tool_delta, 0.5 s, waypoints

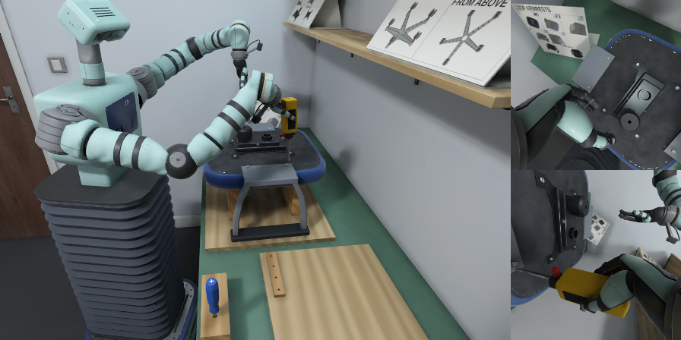R 105 336 969, 72 66 21, -27 0 96, 37, tips 9 15 106, 18 63 107, 4 65 108. L -47 315 1200, -1 74 -68, -1 -68 -74, 52, tips 12 -7 104, 18 -72 105, 3 -71 105. Base. Camera 767, 0 48 88, 100 0 0

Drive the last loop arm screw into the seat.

R556504429511502515485t500524495i500487497m500490498 L499501500500500500499t500500500i500500500 B500500500
